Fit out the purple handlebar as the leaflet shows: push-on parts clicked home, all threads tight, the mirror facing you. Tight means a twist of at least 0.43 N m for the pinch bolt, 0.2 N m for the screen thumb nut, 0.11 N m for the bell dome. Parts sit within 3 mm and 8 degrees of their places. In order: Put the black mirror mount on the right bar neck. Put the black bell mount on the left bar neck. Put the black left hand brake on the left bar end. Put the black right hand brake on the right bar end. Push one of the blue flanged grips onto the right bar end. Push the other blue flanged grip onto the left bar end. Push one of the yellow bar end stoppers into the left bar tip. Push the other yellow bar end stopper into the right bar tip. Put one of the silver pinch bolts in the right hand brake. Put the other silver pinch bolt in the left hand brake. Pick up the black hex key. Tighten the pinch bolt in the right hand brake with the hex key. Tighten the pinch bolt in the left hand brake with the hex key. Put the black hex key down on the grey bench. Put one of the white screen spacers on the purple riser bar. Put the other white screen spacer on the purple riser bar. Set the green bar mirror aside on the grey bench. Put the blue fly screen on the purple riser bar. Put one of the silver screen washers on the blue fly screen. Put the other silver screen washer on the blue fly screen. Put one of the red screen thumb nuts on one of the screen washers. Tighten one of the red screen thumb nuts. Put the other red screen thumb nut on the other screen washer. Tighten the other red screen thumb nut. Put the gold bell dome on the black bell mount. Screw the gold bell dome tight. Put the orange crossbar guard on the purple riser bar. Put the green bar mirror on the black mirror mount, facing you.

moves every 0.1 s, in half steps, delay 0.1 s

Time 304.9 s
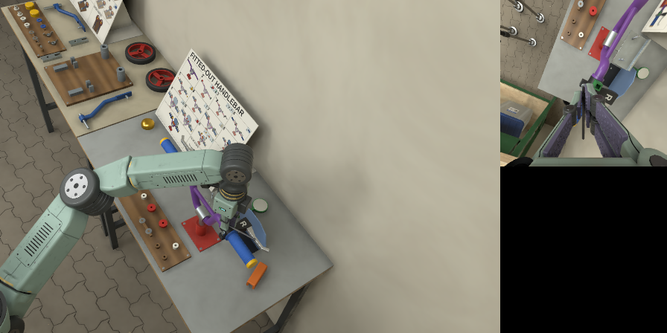C551 R520748400500600500547500589004e437722398

R500510500500494500500e498512506
R500508500
R500506500500506500500
R500504500500514500500
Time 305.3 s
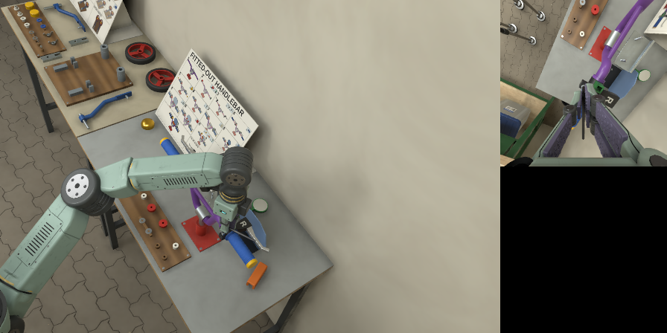C551 R520750400500600500544500590004e437724399

R500502500500518500500
R500502500500520500500
R498502499500520500500
R498502499500518500500
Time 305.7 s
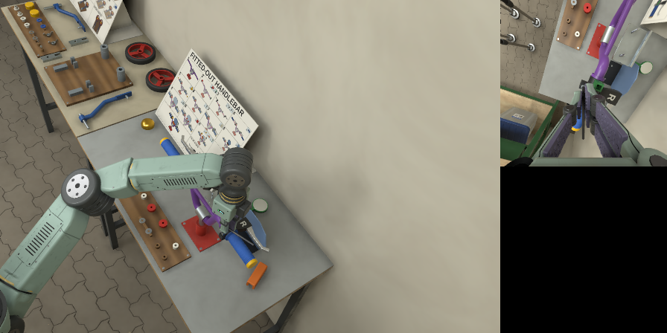C551 R520751399500600500556500583004e437725399

R499502502500518500500
R499502502500518500500
hold
hold
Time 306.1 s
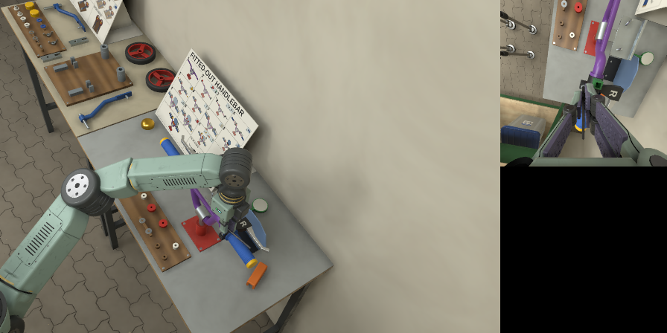C551 R520751399501600500566500575004e437725400

hold
R498502499502548501500
R497502497502598501500
R497502497500616500500
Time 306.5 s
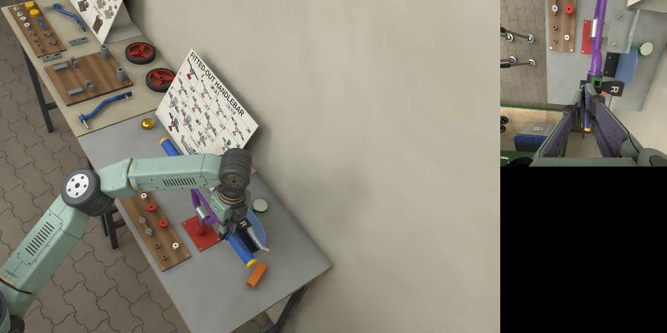C551 R520751399500600500582500558004e437725400

R497502500499620502500
R497502500500620500500e496496502
R496502502500616500500
R497500503500620500500
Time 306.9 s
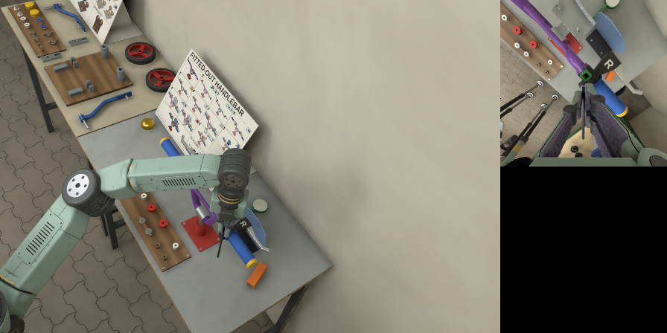C551 R519751399500600500597500474004e437726400

R497502503500618500500e496500502
R499502504500618500500e492492501
R499502504500618497500
R502502504498618499500
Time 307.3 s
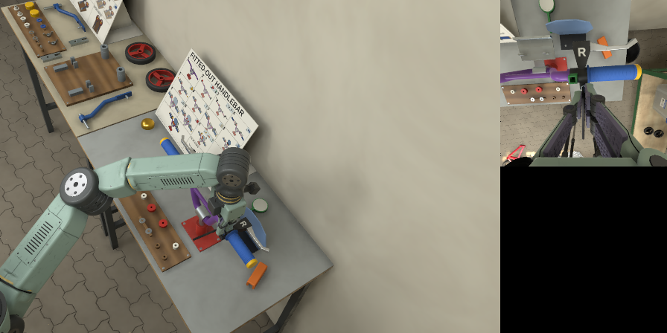C551 R518751400500600500543500410004e436726401

R502502504500620500500
R503502503500618500500e498494496
R505502504501620498500
R506502502498620499500
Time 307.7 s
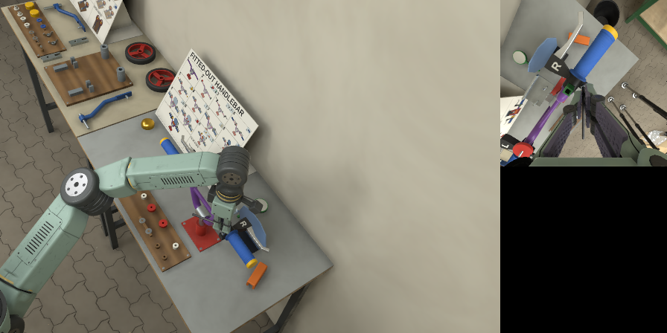C551 R518751401500600500458500409004e436726401

R506502502500620500500
R507502501500618500500e500496497
R506502500498616499500
R507502498498620499500
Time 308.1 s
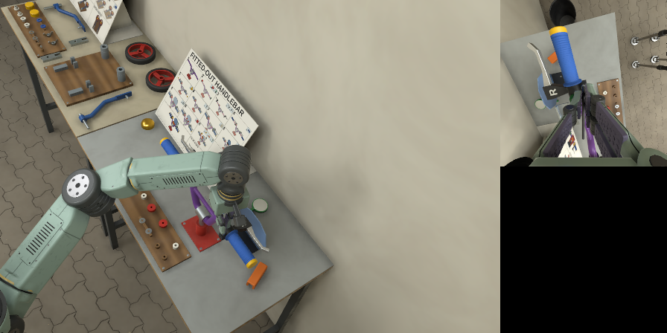C551 R519751401499600500403499474004e437727400

R507504498500618500500
R505502497500618500500
R504502495498618499500e497490497
R504502495498618499500
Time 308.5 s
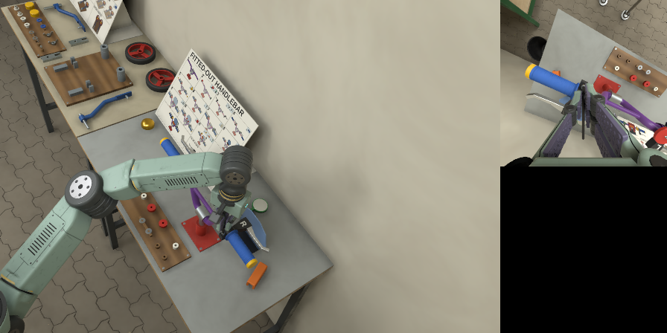C551 R520751401500600500418499558004e438728400

R502502494500610500500
R503502497500572500500
hold
R500502497500504500500
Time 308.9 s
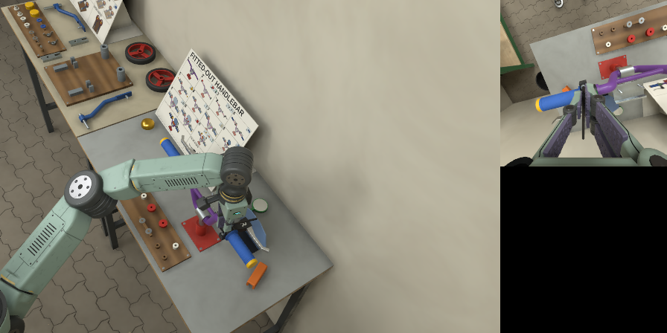C551 R520751401500600500468500595004e438727400

hold
hold
R500498500497492500500
R500494500497480500500
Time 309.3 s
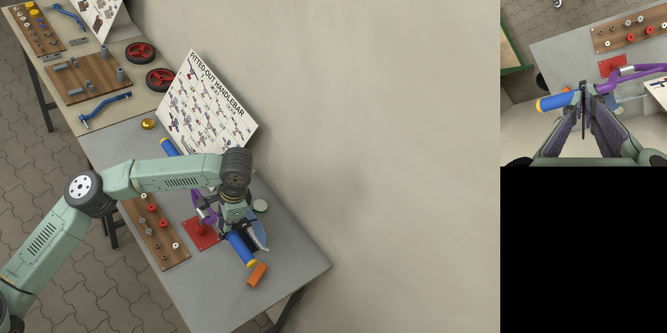C551 R520751401500600501468499595004e438727400

R499492502500442500500
R497492503502404501500
R496496505500386500500
R496500505500382500500
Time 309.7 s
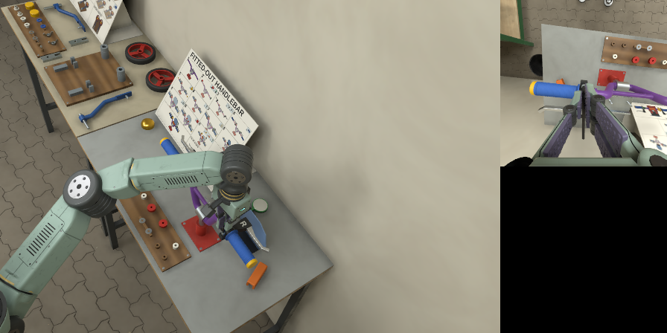C551 R520749401500600500434500575004e438725399

R495500503500382500500
R496498499500382500500
R496500499500382500500e486480498
R496500499500382500500
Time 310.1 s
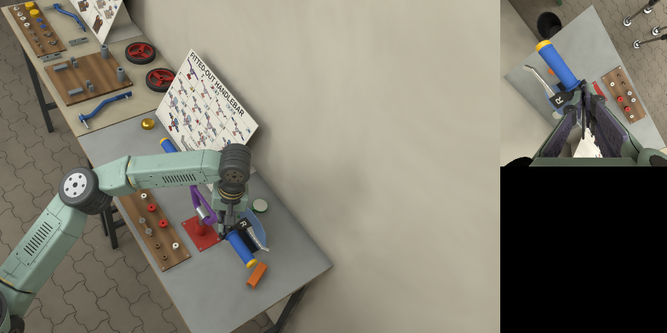C551 R519749401500600500400500499004e436723399

R494500498500382500500
R495500496500382500500
R498498496500380500500
R498500496500380500500
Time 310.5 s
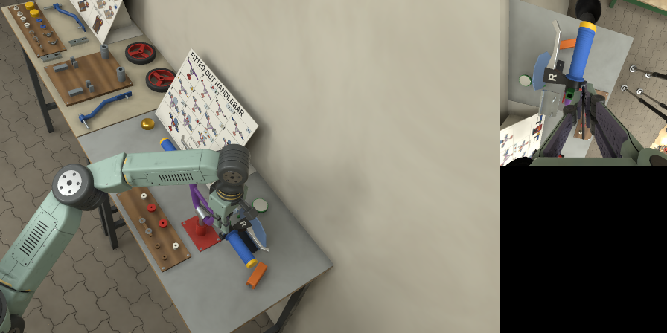C551 R518749401500600500446500416004e433719398

R498500496500384500500
R500500494500380500500e494490495
R501498496500382500500e500496497
R503500497500382500500e501498498
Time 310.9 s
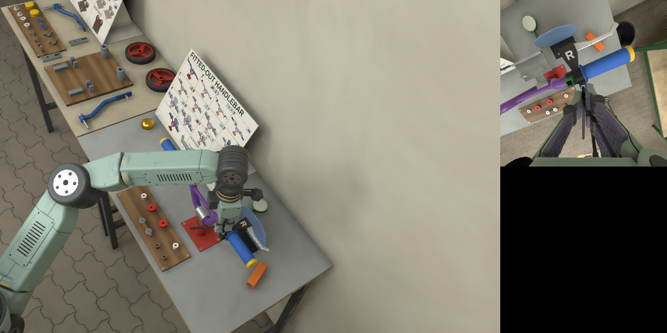C551 R518750400500600500529500404004e432716397

R504500495500380500500e503504500
R504500495500382500500
R504500498500384500500e504498495
R506498500500382500500e507502498
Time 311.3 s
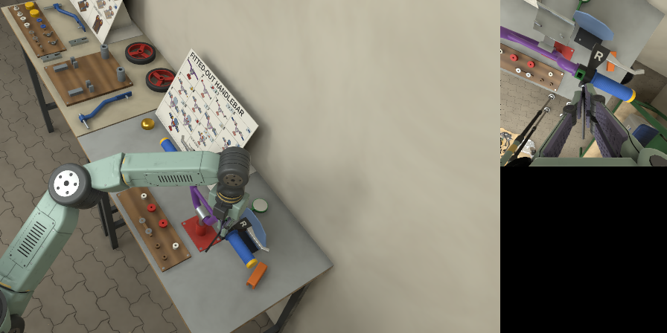C551 R519750399500600500587500451004e432715397

R504500501500380500500
R504500501500384500500e507502498
R504500501500382500500
R506502502500388500500
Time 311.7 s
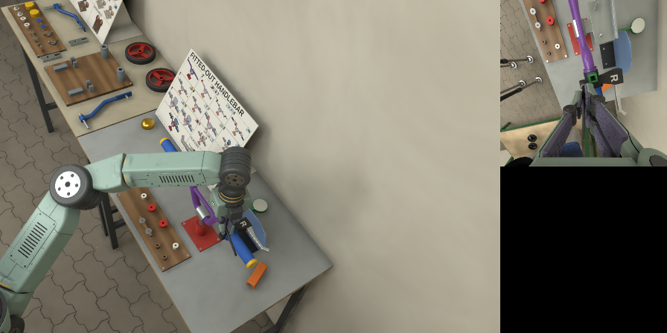C551 R520749399500600500589500545004e433715396

R503500503500430500500
hold
R499500502500496500500
hold
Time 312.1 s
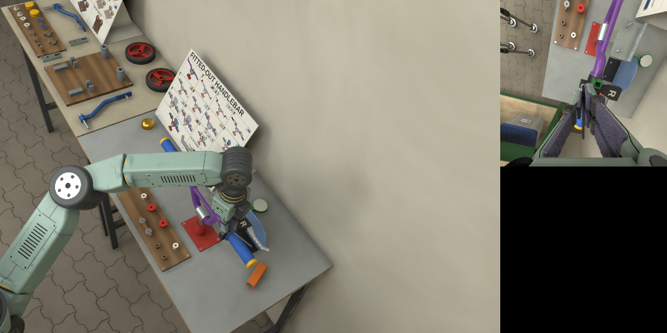C551 R520750399500600500563500578004e434714395

R500502500
hold
R500504500
R500504500
R500506500500506500500
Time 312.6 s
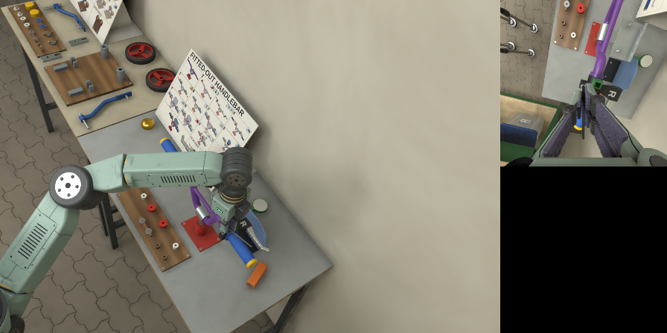C551 R520750399500600500563500578004e433714395

R500506500500510500500
R500502500500508500500
R500502500
hold
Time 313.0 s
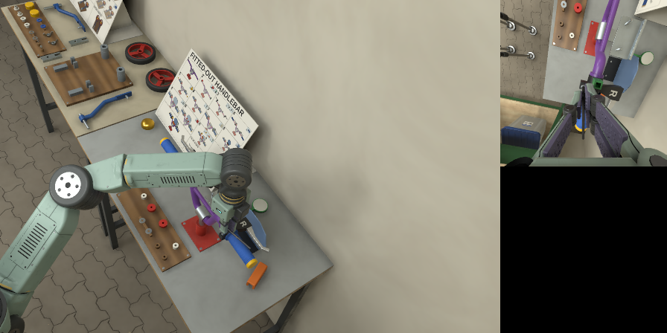C551 R520751399500600500566500575004e433715395

hold
R498502499500548500500
R497502497500598500500
R497502497500616500500
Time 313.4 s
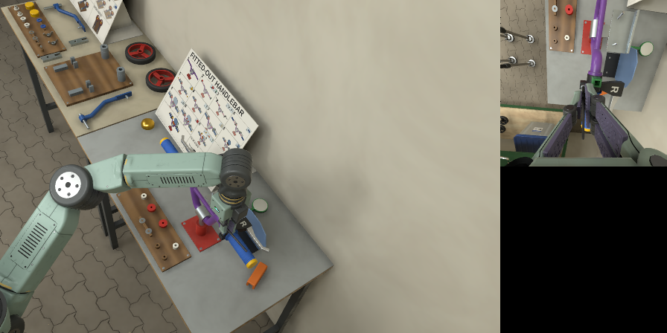C551 R520751399500600500582500557004e433715396

R496502499500616500500
R496502499500616500500
R496502502500620500500
R496502502499618502500
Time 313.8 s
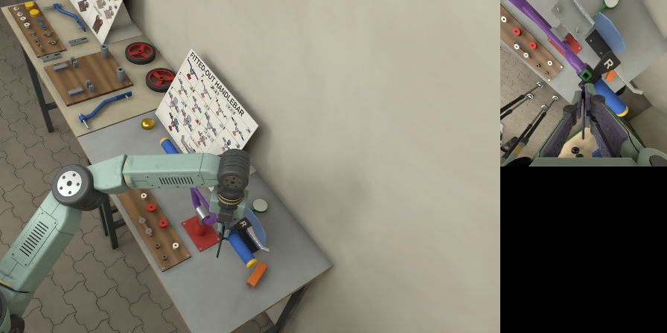C551 R519751399500600501597500474004e433719398

R497502503499618502500
R497502503500618500500
R499502504498618499500
R499502504498620499500
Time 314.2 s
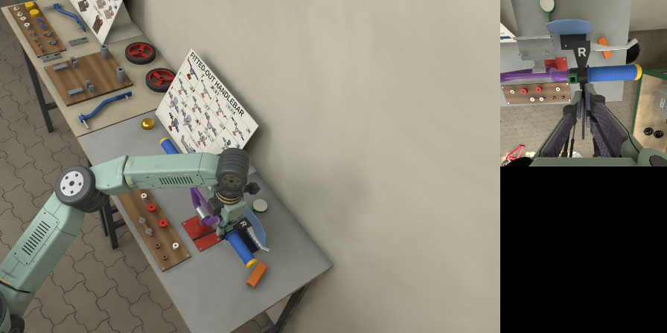C551 R518751399500600500543500410004e434722400

R500502506500620500500
R502502504500620500500
R502502504500618500500
R505502504500616500500
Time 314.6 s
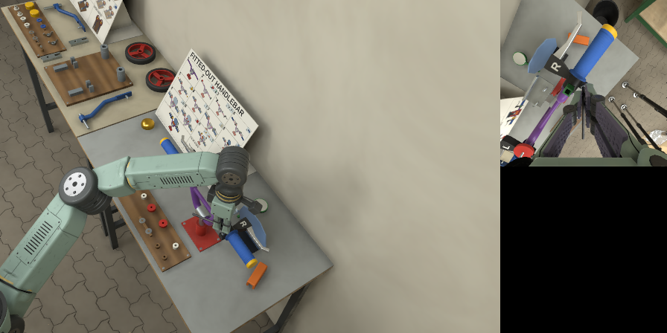C551 R518751401500600500457500410004e435726401

R505502504500618500500e501498498
R506502502500616500500
R504500501498618499500
R506500500500620500500
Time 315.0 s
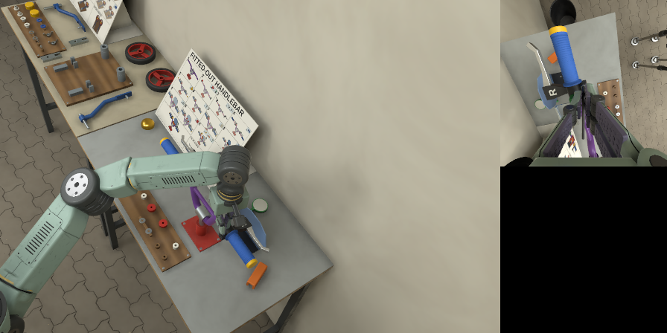C551 R519751401500600500403500474004e436726401

R506500500500616500500e501496496
R505500497500620500500
R505500497498618499500
R504500495498618499500
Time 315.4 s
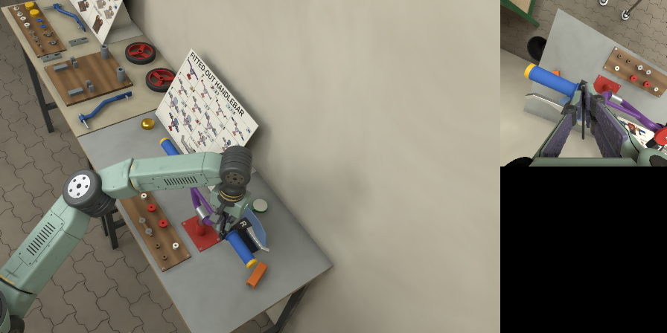C551 R520751401500600500418499557004e437726400

R504500495500610500500
R503500497500572500500
hold
R500500500498504499500
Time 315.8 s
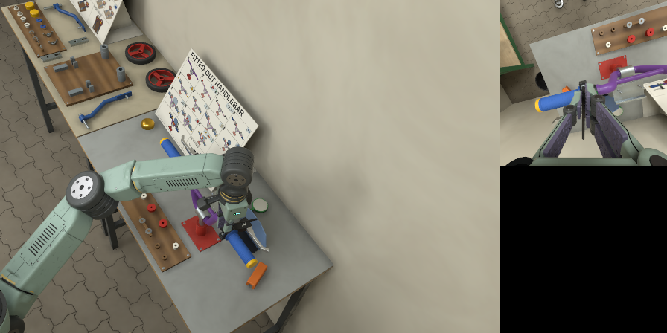C551 R520751401499600500468500595004e439728400

hold
hold
R500496500500494500500
R500492500500482500500
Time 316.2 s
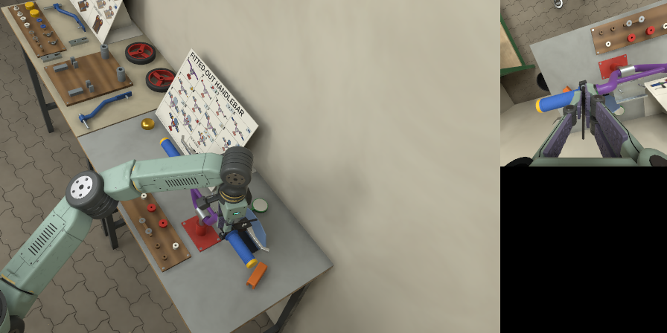C551 R520751401500600500468500595004e439728400

R499490502500444500500
R497494503500404500500
R496498505500384500500
R495500503500384500500
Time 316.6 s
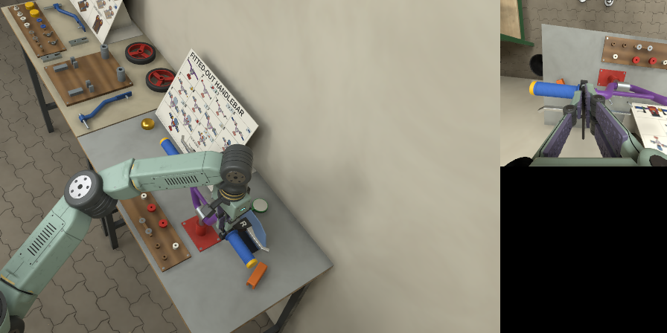C551 R520750401500600500426500568004e438727400

R494500500500382500500
R494500500500382500500
R494500500500382500500
R496498499500384500500e487480497
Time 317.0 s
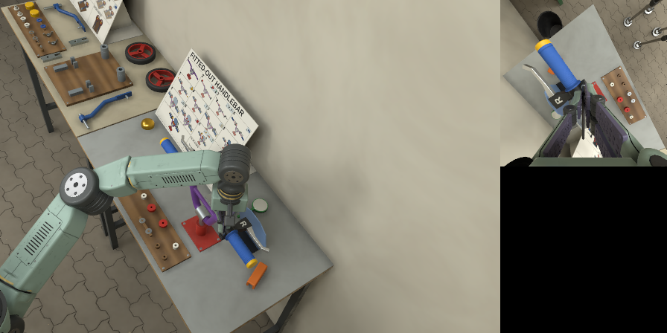C551 R519750401500600500401500488004e436724400

R497500497500380500500
R497498495500382500500
R497500495500380500500
R498500496500380500500
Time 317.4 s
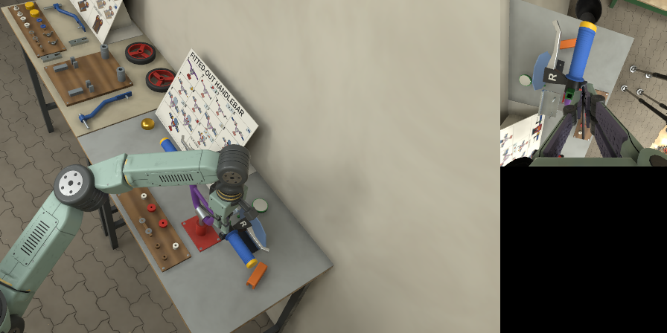C551 R518750400500600500446500416004e434720399

R500500497500384500500
R500500497500382500500
R501498496500382500500
R502498494500380500500e501496496
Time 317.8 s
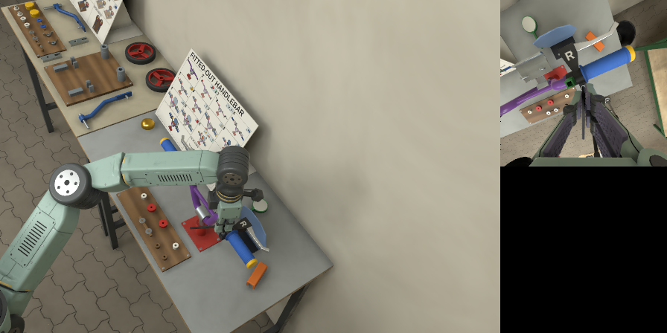C551 R518750400500600500518500402004e432717398

R504500495500384500500
R504502498500382500500e503502500
R504498498500380500500e504502498
R504500498500380500500
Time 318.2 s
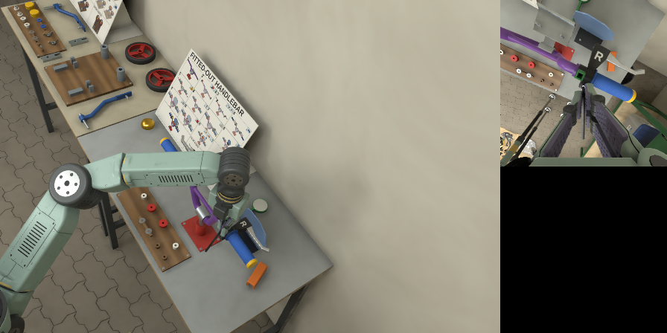C551 R519750399500600500592500461004e433716397

R506500500500382500500e504500495
R506500500500382500500
R506502502500382500500e504496495
R503500503500388500500
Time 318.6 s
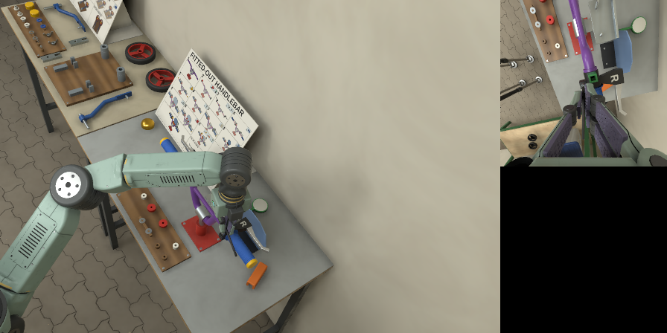C551 R520750399500600500589500545004e433715396

R502498501500430500500
R499498502500472500500
R500500500
hold
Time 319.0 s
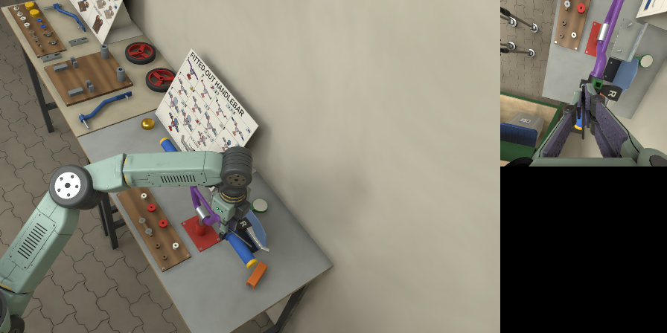C551 R520750399500600500562500578004e433714395

R500502500
hold
R500504500
R500506500
R500506500500506500500
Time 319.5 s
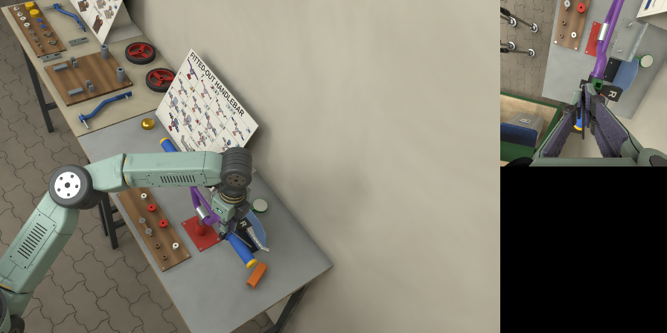C551 R520750399500600500562500578004e433714395

R500504500500510500500
R500502500500508500500
hold
hold
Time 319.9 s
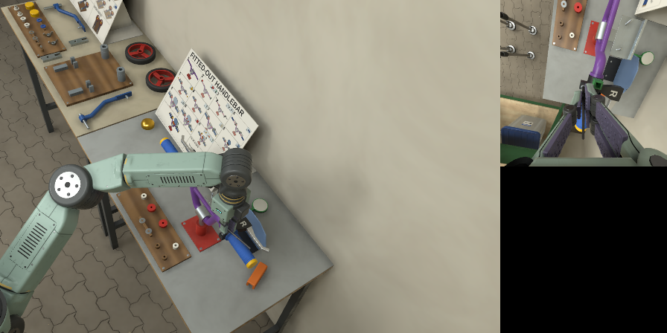C551 R520751399500600500566500575004e433714395

R498502499500546500500
R497502497500594500500
R497502497500612500500
R496502499500612500500
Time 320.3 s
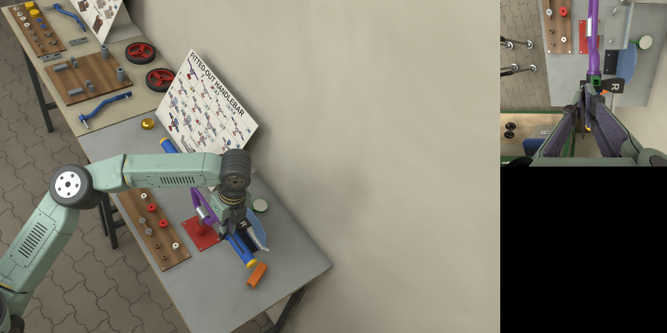C551 R520751399500600500587500549004e433716396

R496502499500614500500
R496502502500614500500
R496502502499612502500
R496502502499614502500
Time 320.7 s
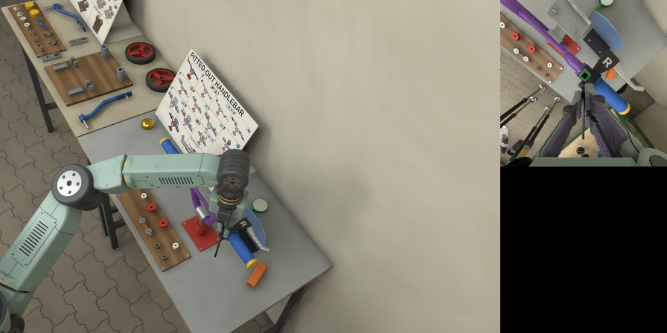C551 R519751399500600501595500468004e433719399

R497502503500614500500
R497502503498612499500
R499502504498612499500
R499502504500614500500
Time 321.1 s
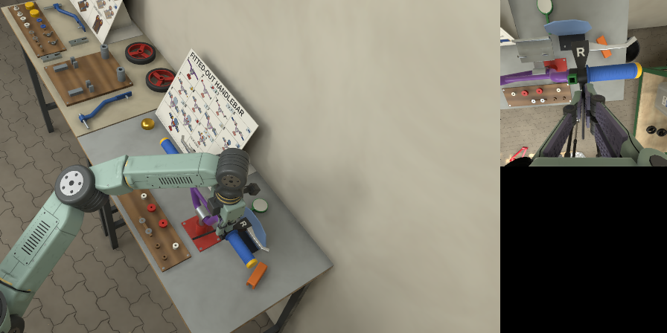C551 R518751399500600500540500409004e434723400

R500502506500614500500
R502502504500614500500
R502502504500612500500
R505502504500612500500
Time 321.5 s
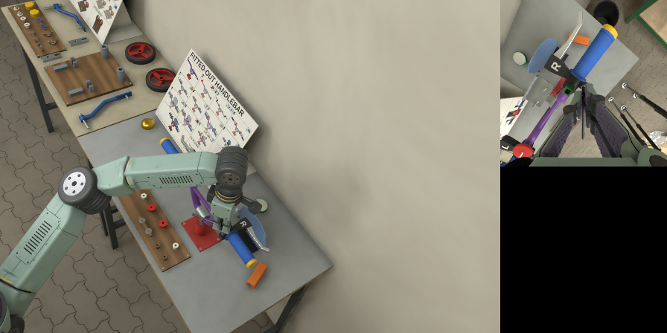C551 R518751401500600500458500409004e435726401

R506502502500614500500e505498497
R506502502500612500500
R504502501500612500500
R506502500500606500500
